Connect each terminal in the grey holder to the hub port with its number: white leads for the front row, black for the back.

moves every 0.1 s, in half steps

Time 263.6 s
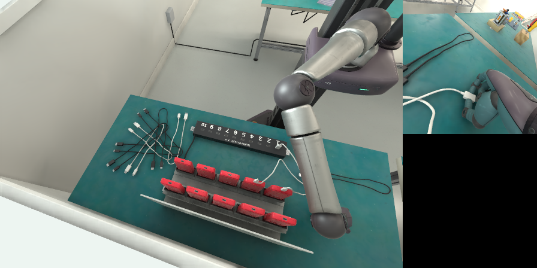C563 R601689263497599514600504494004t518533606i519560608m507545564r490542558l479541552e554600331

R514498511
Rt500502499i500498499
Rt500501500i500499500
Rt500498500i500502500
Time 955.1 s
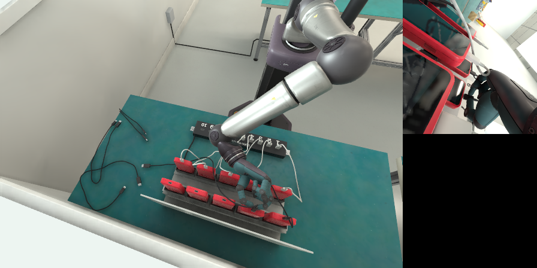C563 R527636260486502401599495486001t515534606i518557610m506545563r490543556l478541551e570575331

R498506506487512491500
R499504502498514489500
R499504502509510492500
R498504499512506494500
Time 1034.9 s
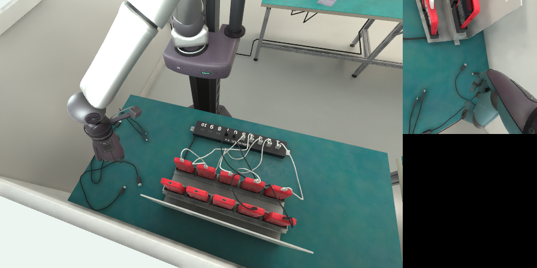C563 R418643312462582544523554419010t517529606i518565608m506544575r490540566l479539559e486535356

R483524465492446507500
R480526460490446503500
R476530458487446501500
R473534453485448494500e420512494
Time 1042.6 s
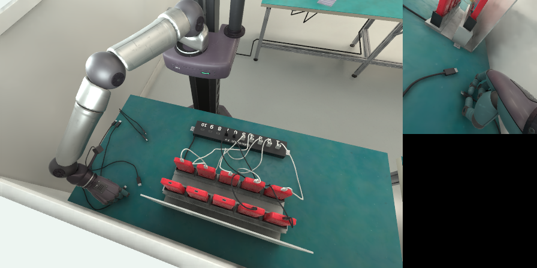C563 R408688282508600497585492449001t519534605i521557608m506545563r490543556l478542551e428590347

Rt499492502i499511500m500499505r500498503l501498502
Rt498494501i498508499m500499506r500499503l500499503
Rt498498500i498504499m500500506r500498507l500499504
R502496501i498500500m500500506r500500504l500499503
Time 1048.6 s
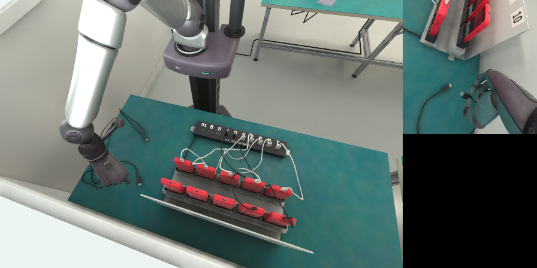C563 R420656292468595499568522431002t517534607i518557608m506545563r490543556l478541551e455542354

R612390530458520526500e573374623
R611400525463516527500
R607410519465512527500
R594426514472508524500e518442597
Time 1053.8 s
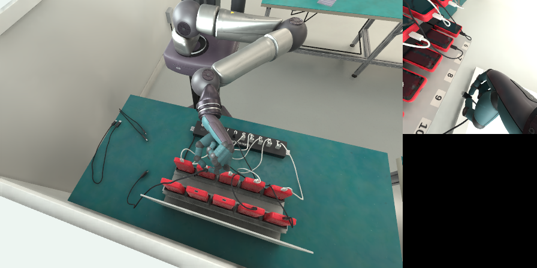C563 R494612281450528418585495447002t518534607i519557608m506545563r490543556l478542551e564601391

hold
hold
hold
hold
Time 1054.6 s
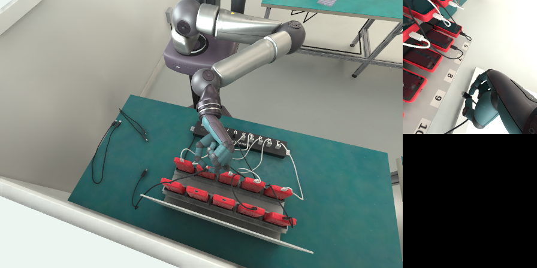C563 R495612281450528418585495447002t518534607i519557608m506545563r490543556l478542551e564604391

R503482512493514517500e505566544
R507474518494522518500e506566556
R509468519498528513500e508542560
R507468518505532506500e515486561
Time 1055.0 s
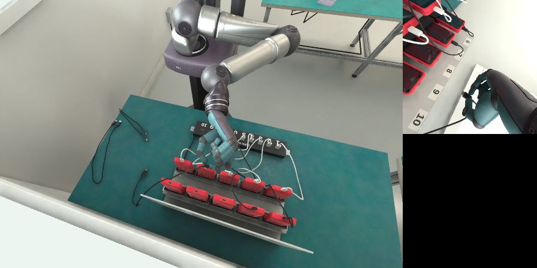C563 R495608283440522423579501438002t518534606i519557608m506545563r490543556l478542551e565612397

R507470515510536503500
R508470513511538498500
R506474512510538500500
R506478509506528499500
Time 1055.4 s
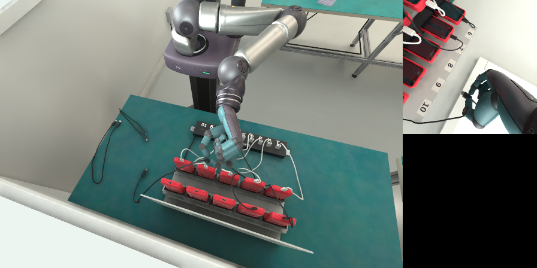C563 R496605285426526438565505424002t518534606i519557608m506545563r490543556l478542551e568601405

hold
hold
hold
Rt500513492i502489494
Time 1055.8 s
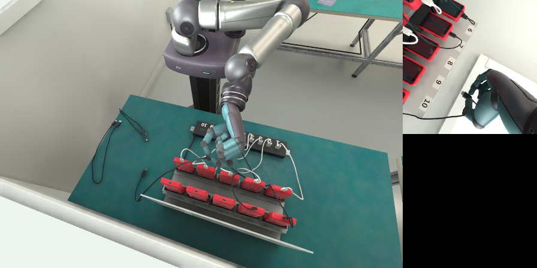C563 R496603286423527442562505421002t518534606i519557608m506545563r490543556l478542551e568594408

hold
hold
hold
hold
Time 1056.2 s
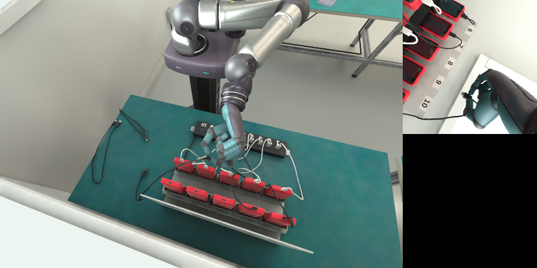C563 R496604286423527442562505421001t517535606i518557609m506545563r490543556l478542551e568594408

hold
hold
hold
hold
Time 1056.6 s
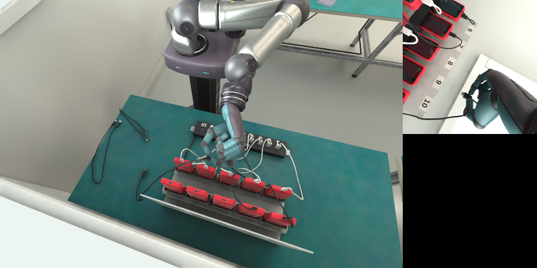C563 R496604286423527442562505421001t517535606i518558609m506545563r490543556l478542551e568594408

hold
Rt502512494
hold
R494502505500504500500
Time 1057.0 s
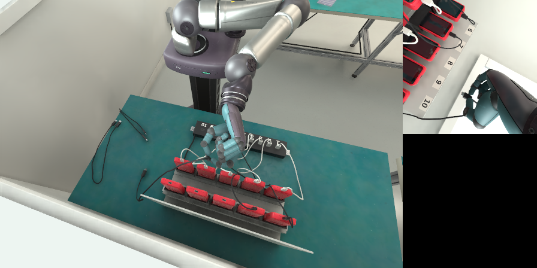C563 R496604286423527442562505421001t517535606i518557609m506545563r490543556l478542551e568594408

R484504508500508500500e500500503
R473508513498514499500e500504503
R460512518498520499500e500506500
R449512522497526498500e502506501
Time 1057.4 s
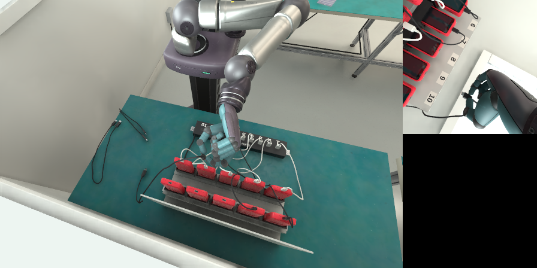C563 R492605288419527447556505417001t517535606i518557609m506545563r490543556l478542551e568594408

R440512528497532498500e500494500
R435506531495534496500e497472498
R435500531495536496500e494442498
R439494529495532496500e490410500
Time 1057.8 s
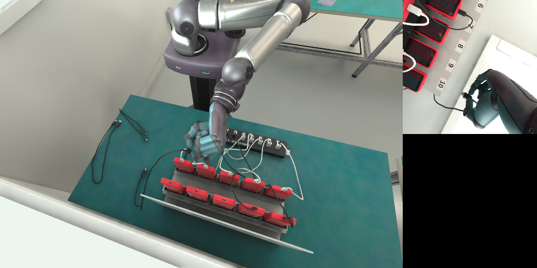C563 R482606292412527462540502408001t517535606i518557609m506545563r490543556l478542551e568592408

R451488523495526496500e480384497
R463488517495518496500e473370500
R473488510497512498500e473386500
R481490506498508499500
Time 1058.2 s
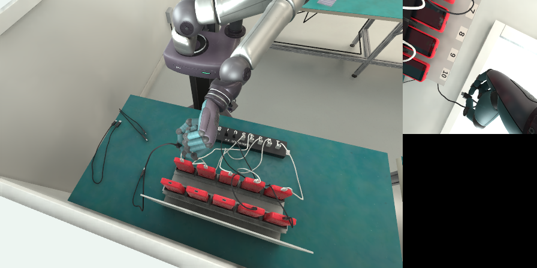C563 R477605295409528470531499405001t517535606i518557609m506545563r490543556l478542551e565575408

R483488503498506499500
R486482499496504499500
R486478495494502498500e489468492
R493476490494498498500i503488492e483460493
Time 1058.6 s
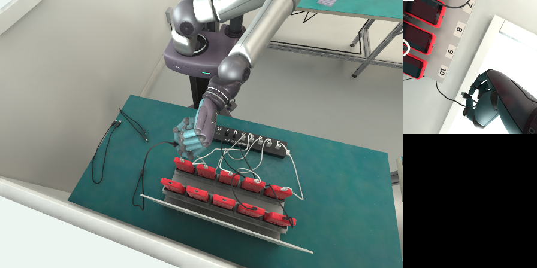C563 R475602295408528472529497404001t517535606i519557609m506545563r490543556l478542551e562568407

R500476483495494496500e478448493
R511478478495488496500e474442495
R521480471495480496500e471442496
R533488469495476496500e472446497
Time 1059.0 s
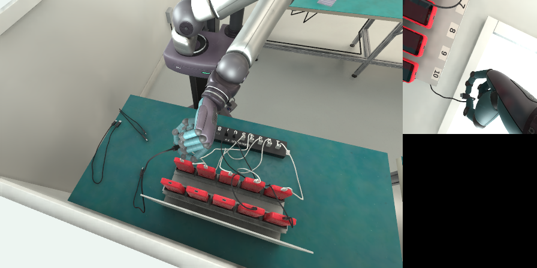C563 R477599291410529466534495406000t516535606i527556608m506545563r490543556l478542551e558559406

R540494470495472496500e475456497
R546498472495472496500e480466497
R549504474495470496500t504512493e487476498
R551506475495472496500e491486498
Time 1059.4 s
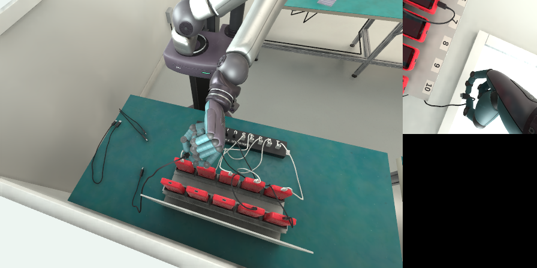C563 R484599286417529453547492412000t517535606i527556608m506545563r490543556l478542551e555553406

R550510480498472496500i494489492e497496498
R547512483498474496500e501504498
R543512489498476496500e506510499
R535512493498480499500t505512493i495488491e507512500
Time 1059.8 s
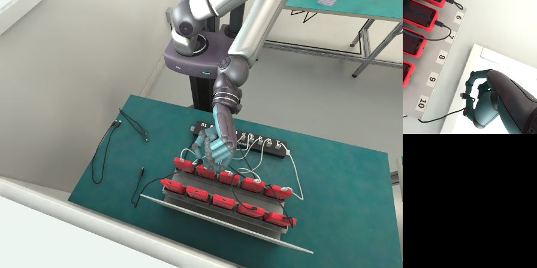C563 R491601283424530442558490419000t517535606i526556608m506545563r490543556l478542551e555553405

R525510496498486499500e507512500
Re504508501
Rt500510495i501491496
R502500501
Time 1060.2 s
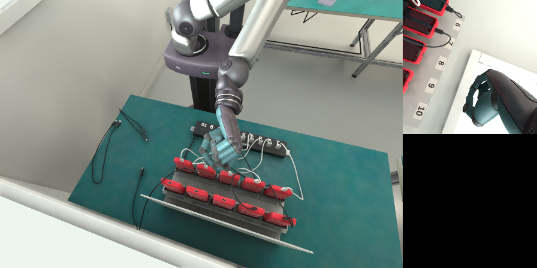C563 R494602282427529438562489422000t520540604i521550605m507545562r490543556l478542551e556555405

Rt497501502i499500503m500499512r500497510l501497509
Rt498502502
Rt499503502r500498508
Rt500503499i500497499m500500502l500500501
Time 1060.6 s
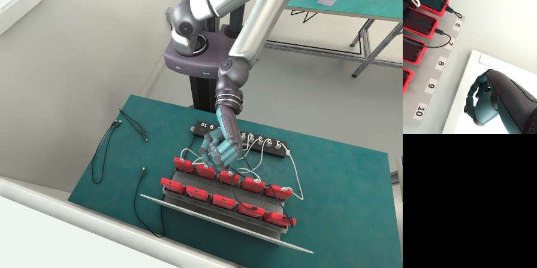C563 R494602282427530438562489422000t517540607i519552608m507543574r490540565l479539560e556555406

Rt501507495i502492495m500500497r500501498l500500498
Rt502511492i503488492r500500497l501500497
Rt502511493m500500497r500500497
Ri502490493m500500497r500500497l501501497
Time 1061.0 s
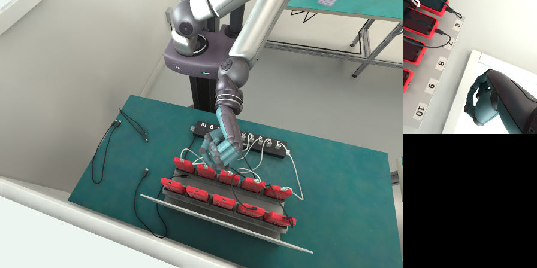C563 R494602282427530438562489422000t518541606i519551607m507543570r490540563l479539557e556555406

Rt501508495i502493495m500500497r500500497
Rt500503497i501497498m500500497r500500497l500500498
Rt500500499i501500500m500500497r500500497l500500498
Rt500500499m500500497r500501498
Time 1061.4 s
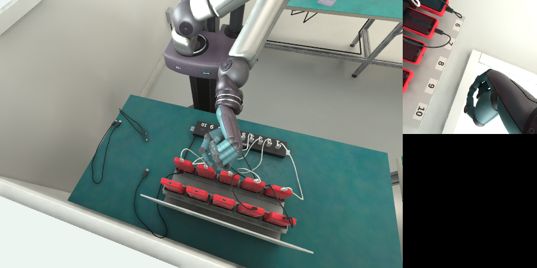C563 R494602282427530438562489422000t517540606i520551607m507544566r490540559l479540554e556555406

Rm500501499l500501499
Rm500500501r499501501l500501500
R495498504l500500501
R475496514506504492500t500499500i500502500m500500503r500500502
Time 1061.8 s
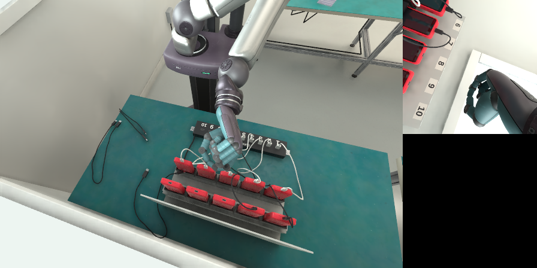C563 R494602282427530438562489422000t517539606i520551608m507544567r490541559l478541554e556555406

R449494525512508484500t500494500i499508500m499500505r500500502l501499504
R430496531520514473500t500490501i499512501m499500506r500500502
R422504532525516466500i498511501m500500505r500500502l500500503
R421516529527518460500t500495500i498506500m500500503r500500502l500500502
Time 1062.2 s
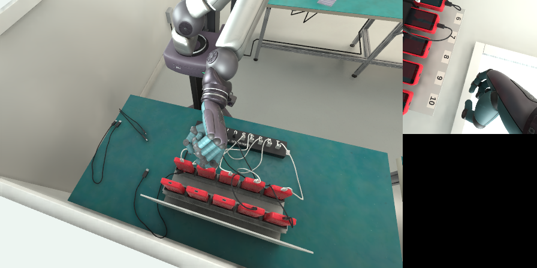C563 R485602286428545447555489417009t517530607i519564608m506544573r490541562l479540557e545541405

R422526525526520457500r500500502l500500502
R423534523525520456500r500500502
R425540521523520455500r500500502
R426546520523520455500t500501500l500499501
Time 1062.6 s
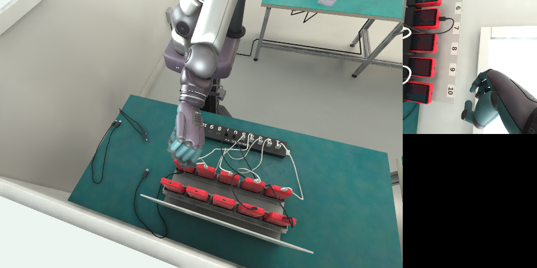C563 R474609290436566461543490411010t517529606i518565608m506544574r490541565l478540559e525525400

R426552520520520455500r500499501
R433552517518520456500r500499501
R438550517515518459500e374472462
R445550514512516459500e384482465
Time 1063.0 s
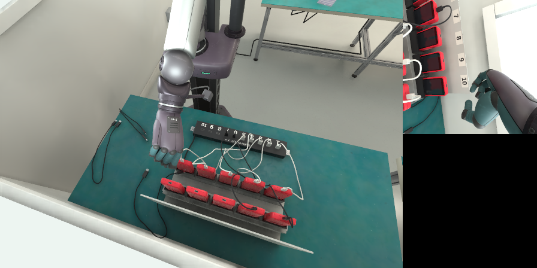C563 R464618293450582474532490406009t517530606i518565608m506544574r490540566l478539560e503517393

R446550512510516463500
R446554512510516463500
R447558511510516460500e389502458
R445566511509518457500
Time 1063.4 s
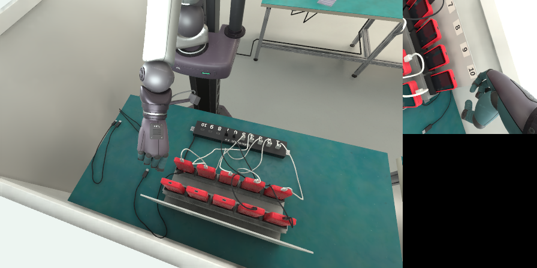C563 R457627295465592483522490403009t517530606i518565608m506544574r490540566l478539560e488516388

R446574512509518454500
R446582512508520452500
R450586510505520449500
R453590510504522448500
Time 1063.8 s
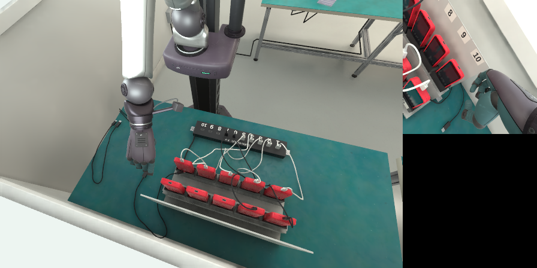C563 R450640296487599489510491401009t517530606i518565608m506544574r490540566l478539560e470520380

R458592509504522448500e403554439
R462594507502522450500e407562437
R468596506500520450500e409570438
R475598504497520450500e409580441
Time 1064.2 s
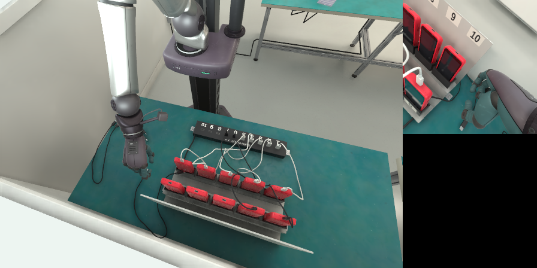C563 R446654297512599490496491401009t517530606i518565608m506544574r490540566l478539560e456528371

R482600504495520449500e410588444
R490600500495522449500e410594446
R503604500493520455500
R516610495494516464500
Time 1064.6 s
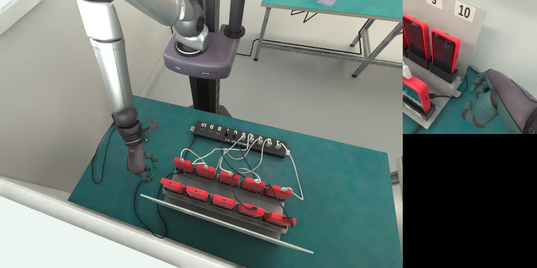C563 R445670296535592486483491402009t517530606i518565608m506544574r490540566l478539560e442542362

R521594495496510475500
R517564497498506486500
hold
R504510501498502499500
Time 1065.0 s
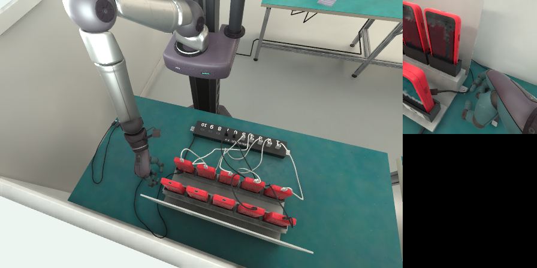C563 R448679296543589483479491403009t517530606i518565608m506544574r490540566l478539560e436553356

R502502501
hold
hold
R507498500498498499500
R520496497500496497500
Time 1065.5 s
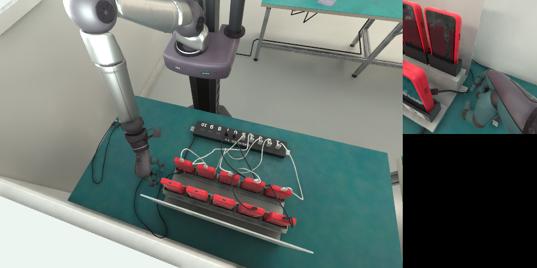C563 R448680295542589483479491403009t517530606i518565608m506544574r490540566l478539560e436554356

R532498494498496496500
R540502492500496497500
R535506493
hold
